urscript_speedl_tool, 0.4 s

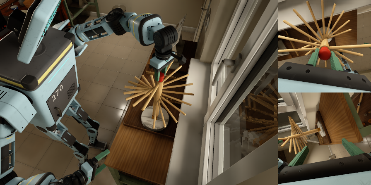R -171 857 267, 63 37 68, -25 93 -28, 110. L 95 585 566, 0 100 0, -70 0 -71, 36. Base. Camera 1815, -1 78 62, 100 1 0

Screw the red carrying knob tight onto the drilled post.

speedl(in_tool([0.000, 0.000, 0.000, 0.00, 0.00, 0.00]), a=5) # right
rq_move(0) # right
speedl(in_tool([0.000, -0.001, 0.000, 0.00, 0.00, 2.25]), a=5) # left
rq_move(189) # left
set_base([0.000, 0.000, 0.000])
